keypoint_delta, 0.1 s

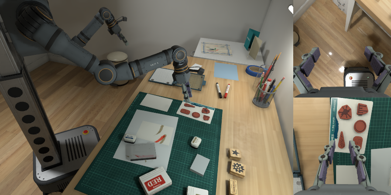R 211 583 770, 32 94 -13, -37 0 -93, 35. L -148 516 1305, 45 87 21, 42 0 -91, 106. Camera 646, 0 61 79, 100 -1 0

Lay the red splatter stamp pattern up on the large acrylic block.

R500521501 L500500500
